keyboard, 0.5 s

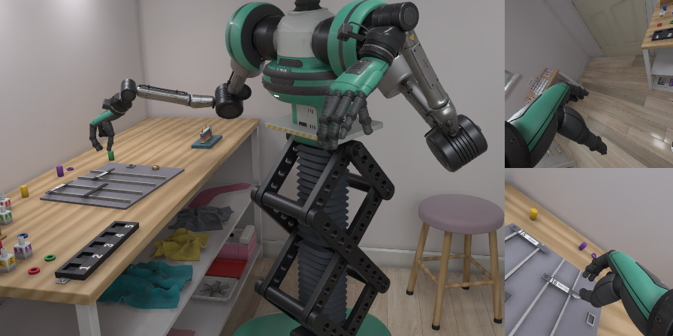R -517 468 1718, -3 100 1, -95 -3 32, 21, tips 15 28 125, 23 64 125, 6 65 126, -10 40 66, -21 39 60. L 158 243 916, 0 100 0, 79 0 62, 96, tips 15 12 123, 21 -106 124, 4 -106 125, -13 -107 122, -28 -104 102. Base. Camera 576, -1 31 95, 100 4 0

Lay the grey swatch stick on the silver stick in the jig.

R> a73 f16 s90 e2 x1
